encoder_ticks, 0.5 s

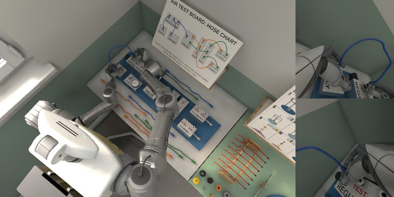R joints 68 -1 -102 47 72 8 86, 661 288 806, -30 82 -49, 95 29 -8, 0, tips 18 39 121, 20 61 122, 7 49 68, -11 47 60. L joints -11 13 -21 98 -65 -54 172, 545 321 804, 96 -7 -28, -3 -99 14, 12, tips 16 -31 122, 18 -71 124, 6 -47 80, -11 -44 71. Torso joints 755. Base. Camera 182 -265 2036, 22 23 -95, 56 -83 -7
2817,2041,883,2583,2872,2139,3029,0,18,39,121,20,61,122,7,49,68,-11,47,60,1918,2194,1805,3166,1311,1437,4004,12,16,-31,122,18,-71,124,6,-47,80,-11,-44,71,755,0,0,2048

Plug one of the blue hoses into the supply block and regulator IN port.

2817,2040,879,2580,2872,2140,3031,0,21,65,109,24,37,107,7,48,68,-11,47,60,1912,2200,1807,3186,1363,1434,3955,12,16,-31,122,18,-71,123,6,-47,80,-11,-44,71,755,0,0,2048
